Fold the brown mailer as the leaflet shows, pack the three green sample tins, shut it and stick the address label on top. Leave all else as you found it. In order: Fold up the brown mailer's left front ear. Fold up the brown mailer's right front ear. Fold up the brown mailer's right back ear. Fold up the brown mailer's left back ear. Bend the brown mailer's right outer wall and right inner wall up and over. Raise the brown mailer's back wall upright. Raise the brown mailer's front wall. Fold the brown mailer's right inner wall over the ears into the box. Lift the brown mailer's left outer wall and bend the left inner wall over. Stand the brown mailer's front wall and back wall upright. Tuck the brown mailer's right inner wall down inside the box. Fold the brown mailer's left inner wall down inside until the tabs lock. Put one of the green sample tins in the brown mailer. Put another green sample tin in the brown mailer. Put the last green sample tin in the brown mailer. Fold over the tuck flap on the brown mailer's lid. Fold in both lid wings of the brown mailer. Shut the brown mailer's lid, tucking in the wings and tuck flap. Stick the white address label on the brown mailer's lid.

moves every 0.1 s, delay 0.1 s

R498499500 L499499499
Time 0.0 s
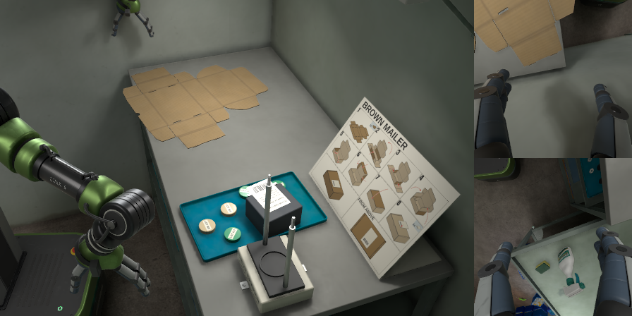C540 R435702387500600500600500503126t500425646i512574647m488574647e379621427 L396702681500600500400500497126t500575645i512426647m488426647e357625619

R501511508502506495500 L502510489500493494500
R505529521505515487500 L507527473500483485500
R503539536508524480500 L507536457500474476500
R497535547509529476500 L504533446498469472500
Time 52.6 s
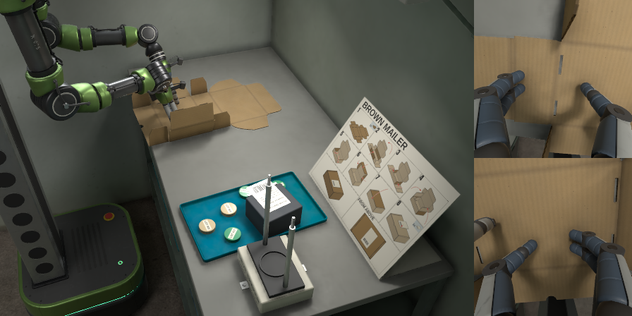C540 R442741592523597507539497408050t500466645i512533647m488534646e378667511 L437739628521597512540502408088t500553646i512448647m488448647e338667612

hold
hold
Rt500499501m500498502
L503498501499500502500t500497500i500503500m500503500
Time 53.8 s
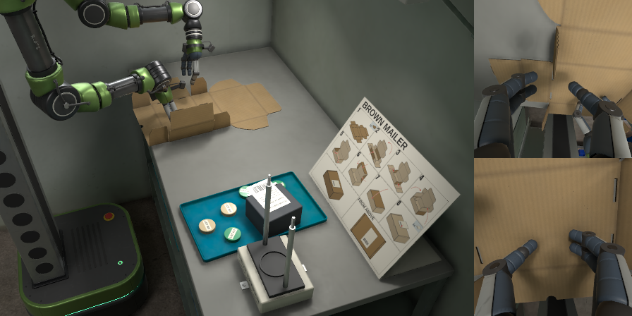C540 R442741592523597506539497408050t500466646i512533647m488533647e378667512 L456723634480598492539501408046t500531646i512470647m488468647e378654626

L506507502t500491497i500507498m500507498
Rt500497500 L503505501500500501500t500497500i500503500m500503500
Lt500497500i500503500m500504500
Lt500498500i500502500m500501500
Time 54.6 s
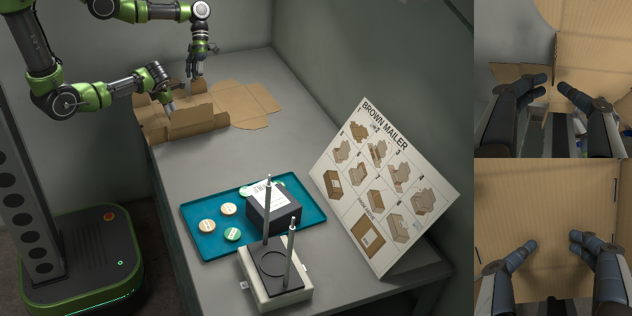C540 R442741592524597506539496408050t500466645i512533647m488533647e378667512 L458725634476596490539501408017t500516643i512482645m488481645e387648629

Rm500498502 L501512501t500498501i500503501
Rt500498501 L502515502t500496500i500505500m500504500
L501513501t500495500i500506500m500505500
L501508501t500496500i500506500m500505500
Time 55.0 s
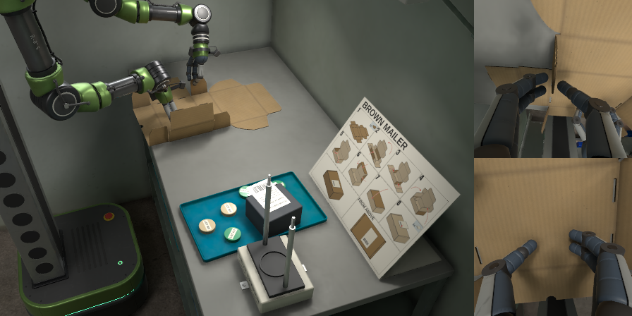C540 R442741592524597506539496408050t500466645i512533647m488533647e378667512 L459729635475596490539501408014t500515645i512485647m488483647e389646629

Lt500496500i500505500m500505500
Lt500496500i500506500m500505500
Lt500496500i500506500m500505500
Lt500496500i500506500m500505500
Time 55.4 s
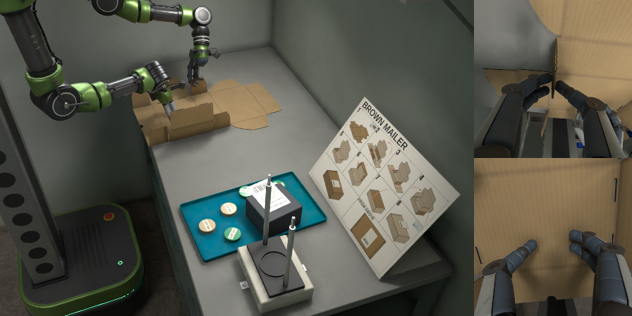C540 R442741592523597506539496408050t500466646i512533647m488533647e378667512 L459730635476596490539501408004t500510645i512491647m488489647e390645630

L495500498501500497500t500501500i500501499m500505500
L487500494504500492500t500501500m500505500
L478500491507500487500t500491496i500509496m500505497
L472502488510500485500t500482491i500515494m500510494
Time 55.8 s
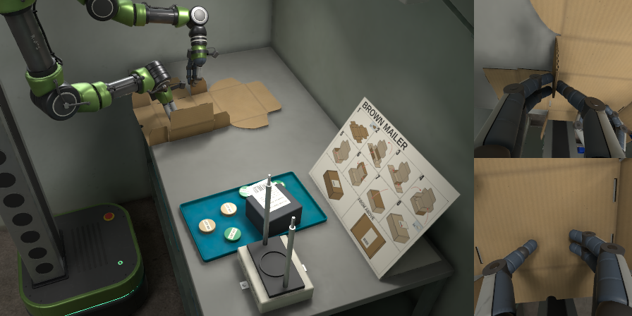C540 R442741592523597506539496408050t500466646i512533647m488533647e378667512 L457730634481598493539501408001t500511646i512492647m488493647e385649628

L471504487512501484500t500476487i500519491m500515491
L471509486514501484500t500479488i500520491m500512494
Rt500498500 L472514486515500484500i500521490m500508496
L473520487515500484500i500523489m500505498
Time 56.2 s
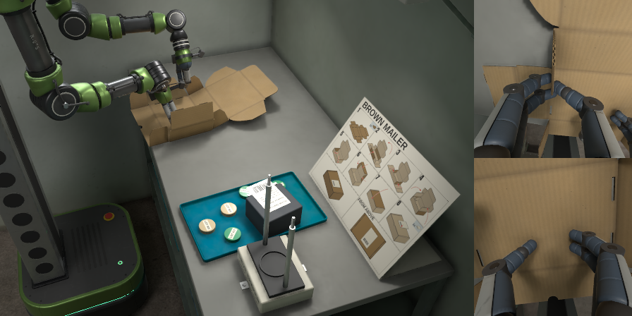C540 R442741592523597506539497408050t500465646i512533647m488533647e378667512 L449731631501600508540507409000t500506644i512492647m488500643e363662619

L475526488514500486500
L479529491511500490500i500521491m500508495
L483532493508500494500
Rm500499501 L488533495505500497500
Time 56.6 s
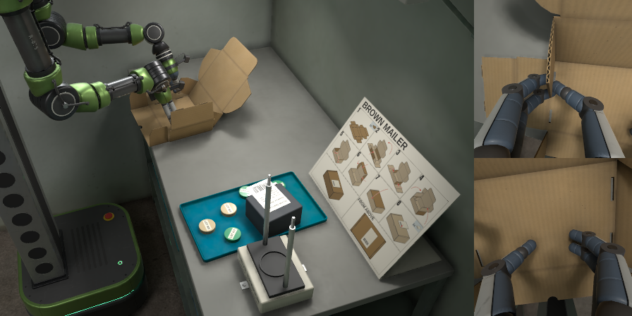C540 R442741591524597506539496408051t500465645i512533647m488532647e378667512 L443736628518595524543514411000t500505643i512491646m488498644e344667612

Rt500500501 L491531497504500498500
Rt500500501 L495523498
Rm500499502
hold
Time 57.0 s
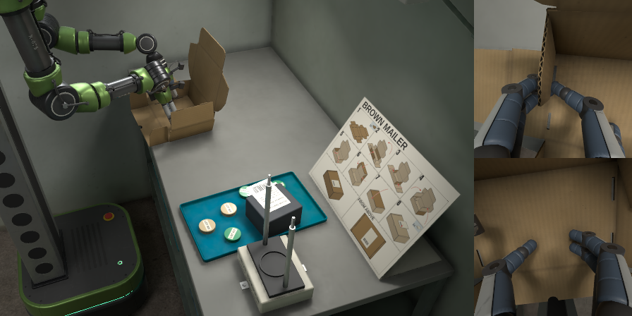C540 R442741592523597507539497408050t500465646i512533647m488533646e378667512 L440741627523593530545517412000t500503642i512490647m488495644e338667611

Rt500499500 L499514500
hold
Rt500500499 L499513500
R499512498 L500506502495500506500
R499514498 L501496504492498509500
R498515498t500501500 L504489507488498513500
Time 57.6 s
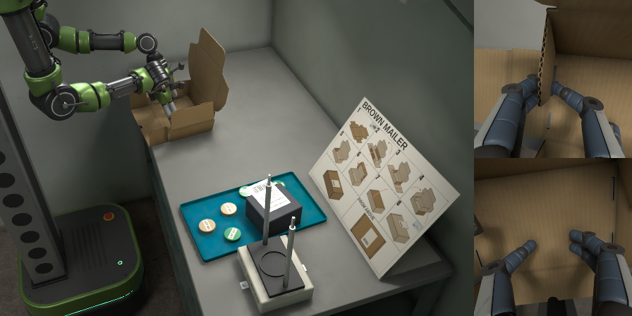C540 R442741592524597506539496408051t500465645i512533647m488533646e378667512 L440741627521594528544516412000t500503642i512490647m488495645e338667611

R498516498 L508484508485499516500
R498517497t500501501 L512484509482500518500
R497519497 L515483510482500518500
L513487508486501514500
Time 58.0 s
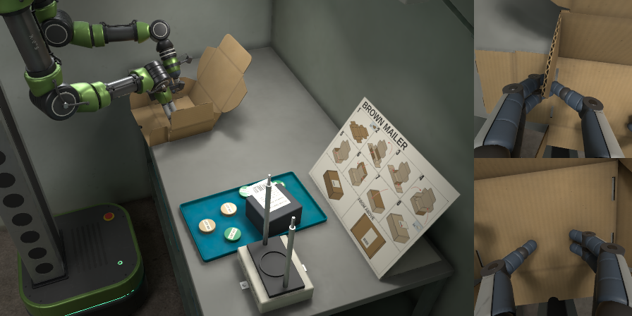C540 R442741592524597506539496408050t500466645i512533647m488534646e378667512 L443736629504599512544509411000t500503642i512490647m488495645e349666614

hold
hold
Rt500500502m500497503 L501498500499500501500
Rt500499502
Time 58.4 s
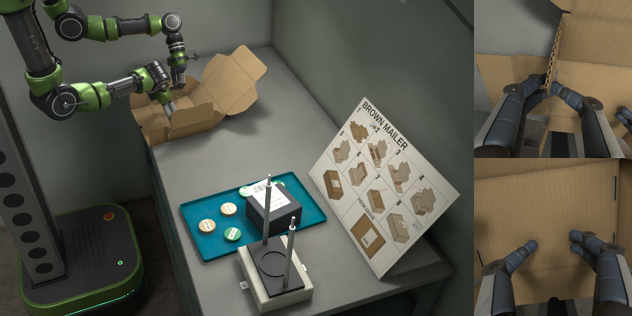C540 R442741592523597506539497408050t500467645i512533647m488535646e378667512 L445734631495600502543504410000t500503642i512490648m488496644e360663619

Rm500496503
Lt500490495i500514494m500507497
Rm500495503 L501500499t500498499i500502499m500501499
Rt500498501 Lt500501500i500499500m500499500
Rm500495503 L501499499t500502500i500498500m500498500
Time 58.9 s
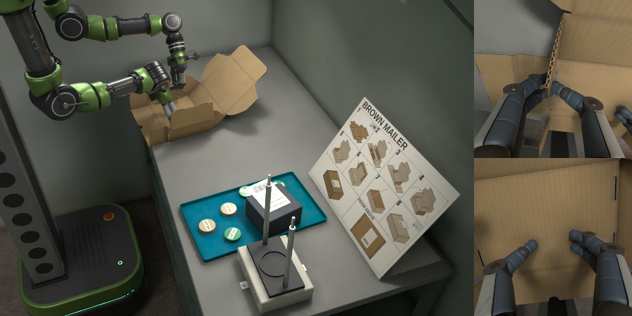C540 R442741592523597507539497408050t500467646i512533647m488535646e378667512 L445733631494600502543504410000t500504642i512489648m488495645e360663619

R498520496t500498501m500495503 L501498500t500503500i500497500m500497500
Rt500498501m500495503 L501498500t500507500i500492499m500494500
Lt500514502i500490498m500489501
Rt500498501m500494503 Li500493498m500489501
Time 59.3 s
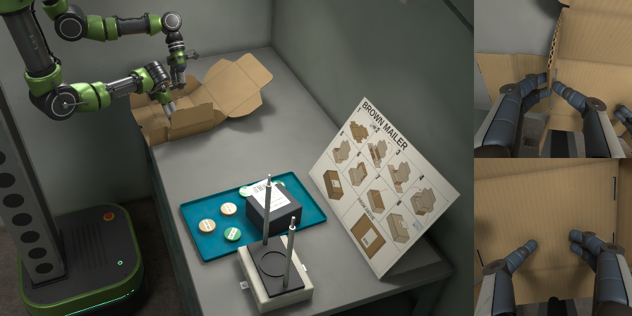C540 R442741592523597507539497408050t500466646i512533647m488534646e378667512 L445733631495600502543504410005t500509643i512485648m488491645e360663619

Lt500509502m500492501
Lm500495501
Lt500502501
Li500500501
Li500501500
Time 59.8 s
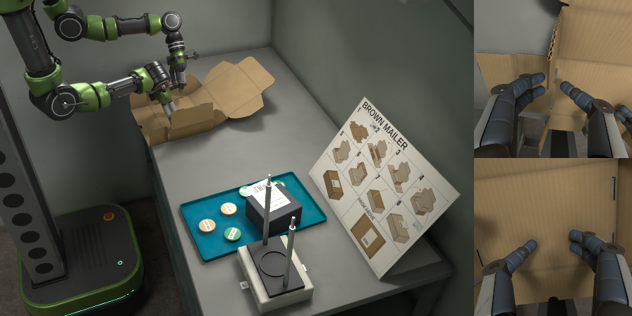C540 R442741592523597506539497408050t500466646i512533647m488534646e378667512 L445733630495600502543504410024t500521645i512480646m488480646e360663619

hold
L502501501
L502501502
hold
Rm500494503
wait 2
L512496507497500503500t500495500i500505500m500504500
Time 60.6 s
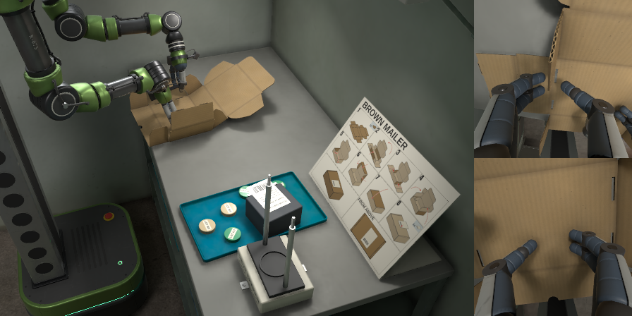C540 R442741592524597506539496408050t500466646i512533647m488533647e378667512 L445733631495600502543504410024t500521645i512480646m488480646e360663619

Rt500498500 L521491513494500505500
Rm500494502 L520491513495500505500m500504500
L512495508497500503500t500495500i500505500m500504500
Lt500495500i500505500m500504500
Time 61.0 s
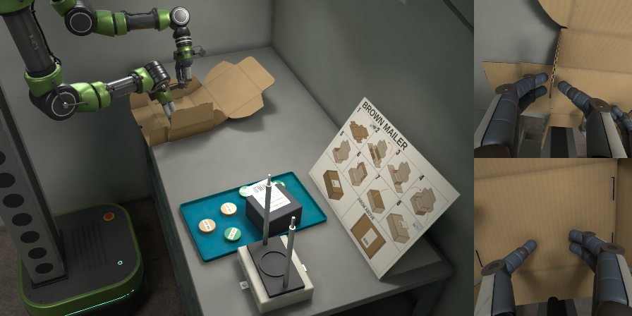C540 R442741592524597506539496408051t500465645i512533647m488533646e378667512 L450730634490599497543502410015t500516645i512484646m488484646e368660622

Rt500499501 Lm500504500
Lt500495500i500505500m500504500
Lt500495500i500505500m500504500
Lt500495500i500505500m500504500
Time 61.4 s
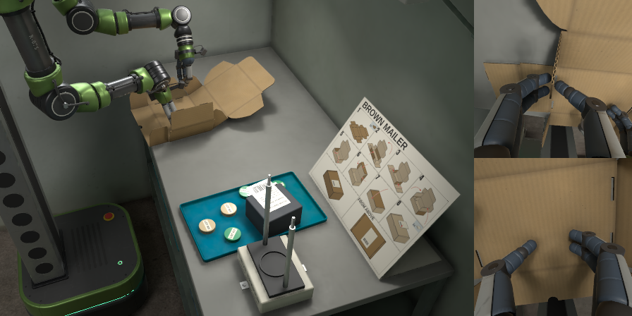C540 R442741592524597506539496408051t500465645i512533647m488533646e378667512 L450730634490599497543501410005t500511645i512490647m488488646e369659623

L500502500501500500500t500495500i500505500m500505500
Rt500500502 L493505495505500496500t500499500i500501500m500501500
Rm500495503 L485508490510500491500t500490495i500508496m500508497
L479513487514500487500t500480488i500516491m500515492
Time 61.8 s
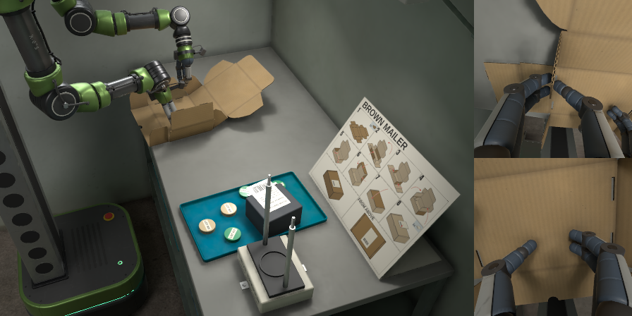C540 R442741592523597506539496408050t500466645i512533647m488533646e378667512 L449730633493600500543503410000t500508646i512492647m488490647e367660622

L477516486516500485500t500473482i500523487m500522488
Rt500499501 L479520487516499485500i500522488
Rm500494502 L482524489514499487500t500476485i500522489
Rt500499500 L485526491511499490500
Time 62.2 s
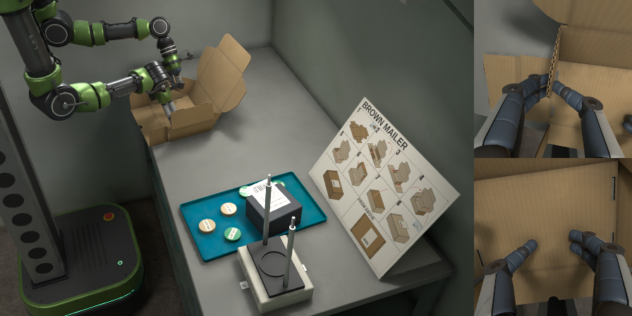C540 R442741592524597507539497408050t500466646i512533647m488534647e378667512 L443734629511598518545512411000t500505644i512492645m488491646e349666614

L487528493508500494500m500522488
R498520497501500501500 L489530495505500497500
L491531496503500499500
L493525498t500479487m500524486
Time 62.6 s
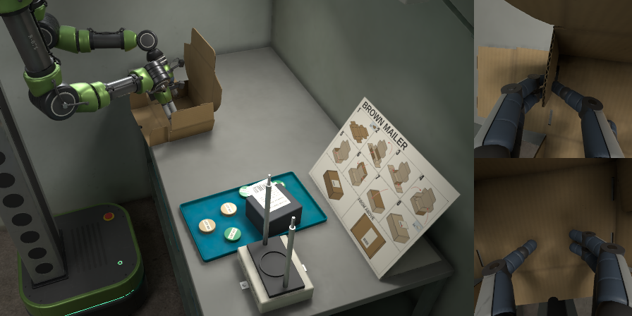C540 R442741592524597506539496408050t500466646i512533647m488533646e378667512 L439740627520594528547516413000t500504643i512491645m488490647e338667611

L495519499500500502500t500478486i500523490m500522488
hold
hold
hold
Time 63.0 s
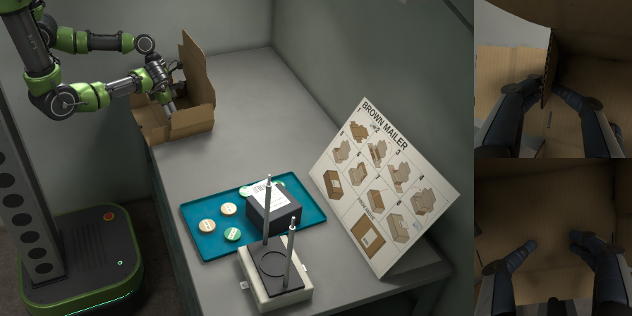C540 R442741592524597506539496408050t500466646i512533647m488533646e378667512 L439741627522592531548517414000t500504642i512491645m488490646e337667611

R500511498 L495518499498500503500
R503502499 L495518499498500502500
R503498499 L495518499498500501500
R502495500t500501500
R499492501502498499500 L494518499499500501500
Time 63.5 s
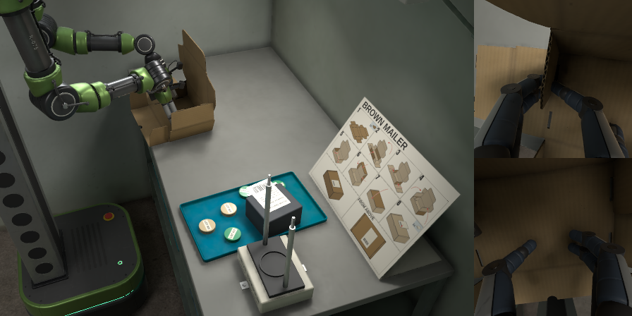C540 R442741591523597506539496408050t500465646i512533647m488531648e378667512 L439741627523592531548517414000t500503642i512491645m488490646e336667610

R494491500501495498500m500502499 L494518499499500501500
R484492499500487495500m500504499 L494518499499500501500
R473496499499479492500m500504499
R461497499499469488500m500503499 L494518499499500501500
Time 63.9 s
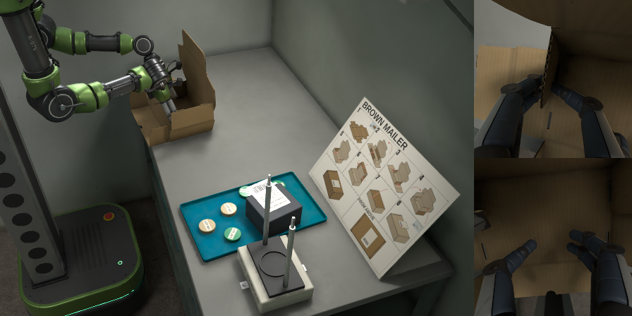C540 R440738591525596509544497410049t500465646i512533647m488530648e376667510 L439741627524591532548518414000t500503642i512491645m488490646e335667610

R454497501499463486500 L494518498499501500500
R450497502499459484500
R451496504499458484500
R454495507499459485500 L494518499498500501500
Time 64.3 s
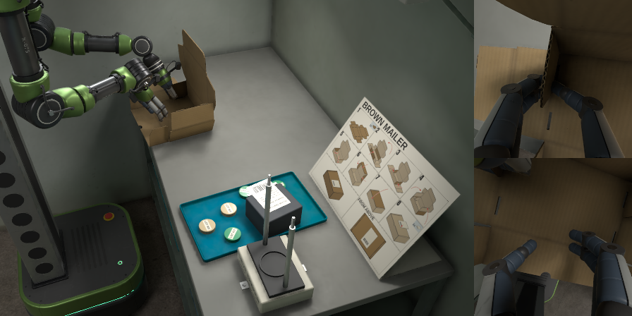C540 R425737591535592519575486435050t500465646i512533647m488533647e369667501 L439741627526591533548518414000t500503642i512491645m488489645e334667610

R457495508499462486500 L494518498498500500500
R466500508499470489500 L493518498499500500500
R475505507500478492500 L493518498499500500500
R486515506500486495500
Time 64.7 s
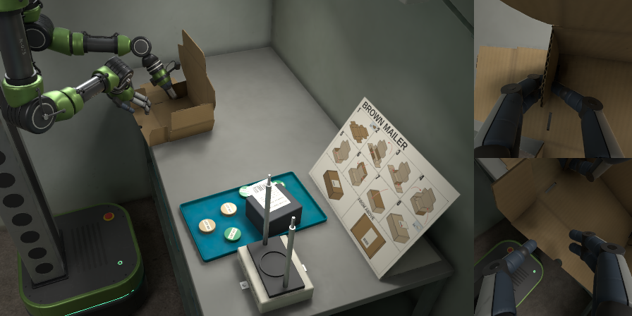C540 R410735594538585535592470474050t500465646i512533647m488533647e367666494 L439741627528590534549517414000t500503642i512491645m488489645e333667610

R494523504501492498500 L493518498498500501500
R502526504 L493518498499500500500
R507523503502500500500
R514515506502501500500 L493518498499501500500
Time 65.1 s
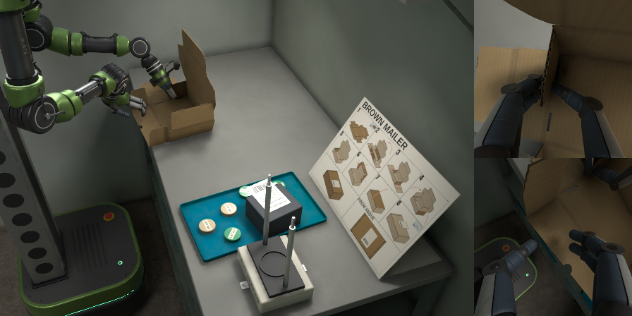C540 R407741596537583541593466485050t500465646i512533647m488533647e368666495 L439741627529589535549517415000t500503642i512491645m488489645e332667610

R518506508503501501500
R518493507504501501500
R515480505505502502500 L493518498498500501500
R517469507507503502500m500502501
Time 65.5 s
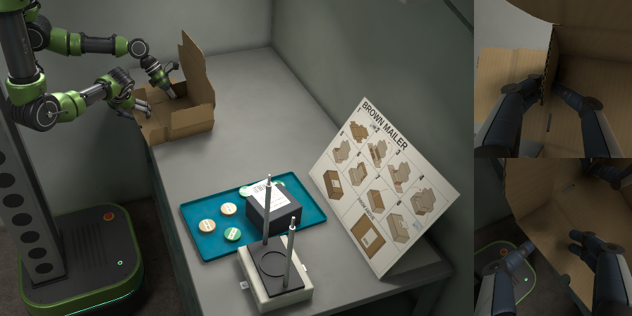C540 R411743597538582543593466483052t500463646i512533647m488532646e369667498 L439741627531588536549517414000t500503642i512491646m488490645e331667610

R520465508508503501500t500506499
R525468511510504501500t500509499
R530474513510504501500t500511499
R532481514509504501500t500511499 L493518498497500502500
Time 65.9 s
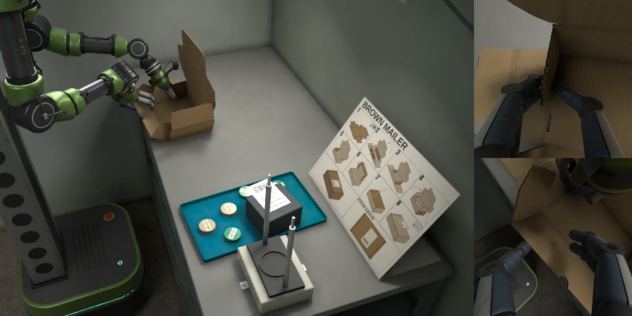C540 R415733599537579549593470479056t500460646i512533647m488533647e367667497 L439741627531588536549517415000t500503642i512491646m488489645e331667609

R528488512t500511499m500499500
R512497506500501499500t500510499
R494504499494499498500
R481514492487497497500t500508499
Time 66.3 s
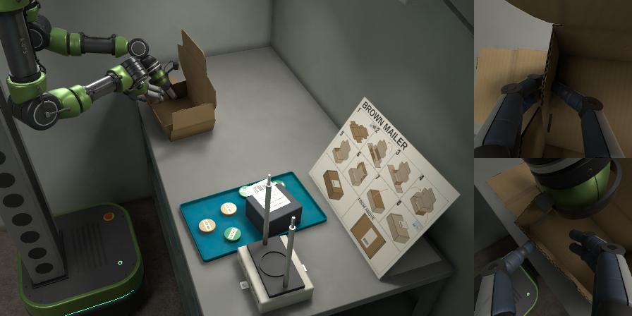C540 R423728602537576553593473475050t500466645i512533647m488533647e368667501 L439741627531588535549517415000t500504642i512491646m488490645e331667609

R477520489483495497500
R484517492486496498500t500503500
Rt500501500
Rt500499501
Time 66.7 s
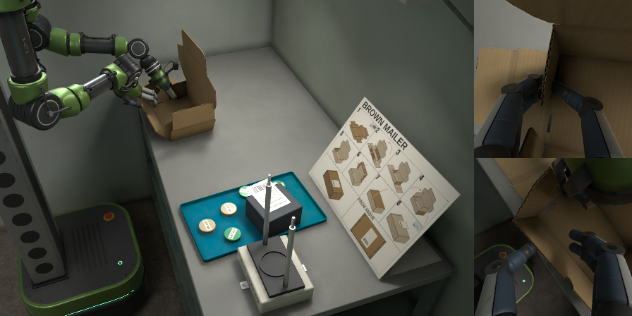C540 R417733599537582543593466484044t500472645i512533647m488533647e369667500 L439741627531588535549517415000t500504642i512491646m488490645e331667609

Rt500498501
R501500500499500500500
Rt500498500
Rt500497500
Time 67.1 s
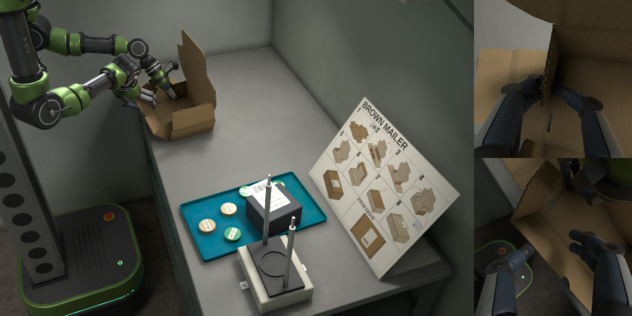C540 R416734599537584540593466485046t500469646i512533647m488533647e370667500 L439741627531588535549517415000t500504642i512491646m488490645e331667609

hold
Rt500498500
R500501501t500498500
R501502502
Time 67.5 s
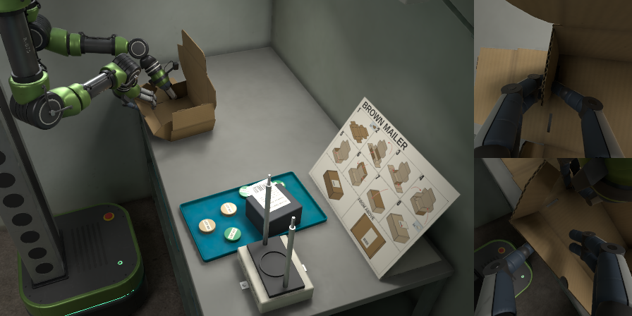C540 R416734599537584540593465486049t500467646i512533647m488533647e370667501 L439741627531588535549517415000t500504642i512491646m488490645e331667609

hold
hold
hold
R487501487499501498500t500497500i500504500m500504500
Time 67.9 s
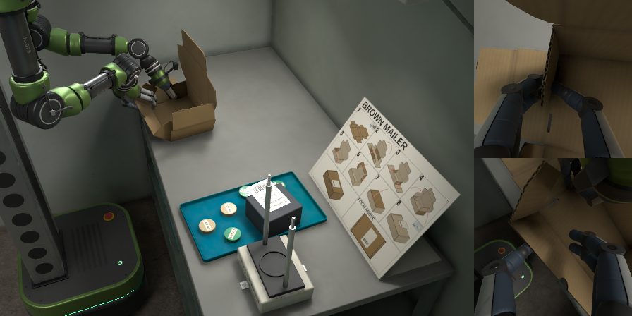C540 R416734599537584540593466486050t500465646i512533647m488533647e370667501 L439741627531588535549517415000t500504642i512491646m488490645e331667609

R475501472497503496500t500488500i500512500m500513500 L493518498497501501500
R480497457496504494500t500480500i500520500m500521500 L493518498497501500500
R495490450495504493500t500475500i500526500m500526500 L492517498497501499500
R510487447495504493500t500473500i500523500m500526500 L492517498497501499500
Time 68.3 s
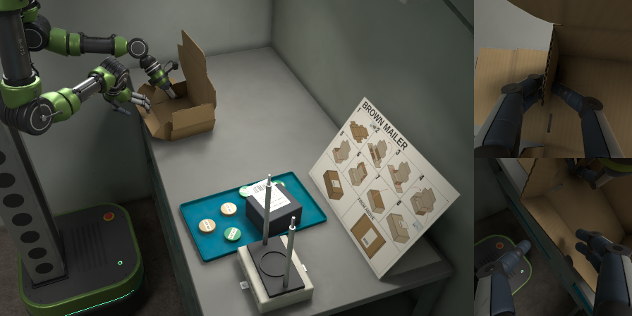C540 R410734589543583536590460484078t500452646i512547647m488547648e366666492 L439741627533588534549516414000t500504642i512491646m488490644e330667609

R517487446496503494500t500478499i500523499m500519499 L493517499496501499500
R521490445497503495500t500486499m500514499
R523493445497502496500 L492517499496501500500
R525496446 L492517498496501499500
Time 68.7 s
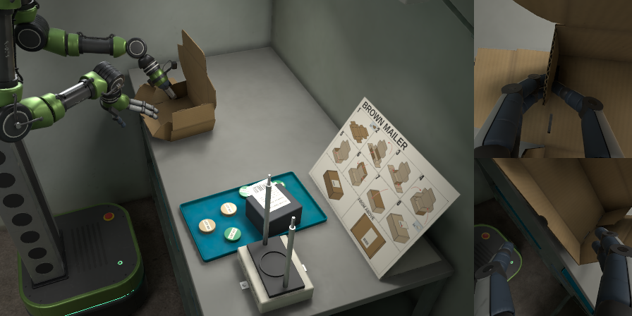C540 R416729570549581531587454483126t500426645i512573647m488572647e356662482 L439741627535588533548513413000t500504642i512491646m488490644e329667609

R526499448 L492517498496501499500
R526500455 L493517498496501499500
R525501464 L493517498
R525501477 L493517498497501500500
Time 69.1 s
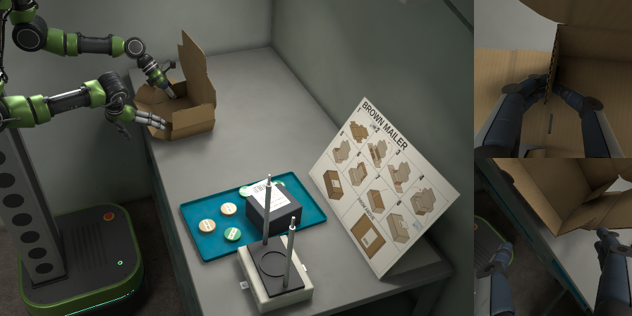C540 R424729553551581530586452483126t500425645i512574646m488574647e343659484 L439741627538587531548510413000t500504643i512492646m488490644e328667609

R526501489 L493517498497501499500
R530501503 L493517498496501499500
R532501511 L493516498496501499500
R525501512
